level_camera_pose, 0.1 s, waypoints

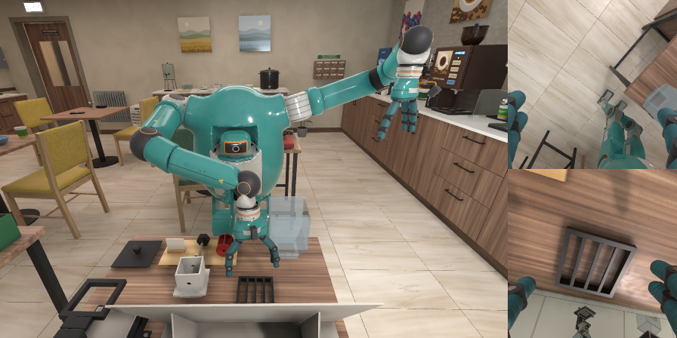R -13 519 509, 5 98 -19, 95 2 31, 114, tips 0 -66 146, 12 65 147, -12 65 147. L 416 197 708, 0 100 0, -83 0 -56, 126, tips 0 75 145, 12 -74 147, -12 -74 147. Base. Camera 601, -1 41 91, 100 2 0
R497630377505598481595502531114t500500500i500500500m500500500 L604549427500600500417500444126t500500500i500500500m500500500 B500500500

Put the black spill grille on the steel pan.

R498631378502598481599502516114t500501500 B499500500
